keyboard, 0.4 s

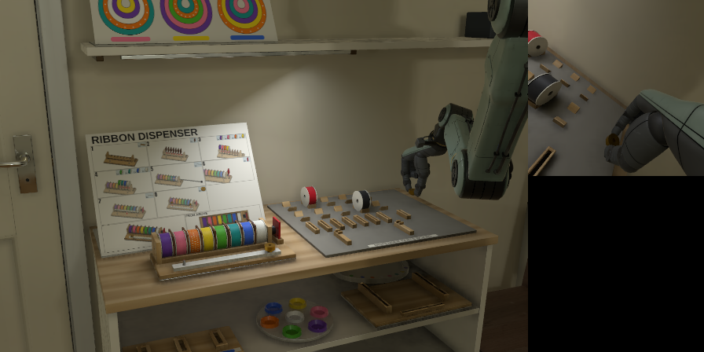R 437 482 1527, 0 100 4, -35 -3 94, 9, tips 20 36 148, 21 76 149, 9 53 82, -13 48 74. Base. Camera 542, 0 28 96, 100 0 0

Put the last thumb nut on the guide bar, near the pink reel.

> a35 r40 s36 x9 middle 0 1 -4 ring 0 1 -4
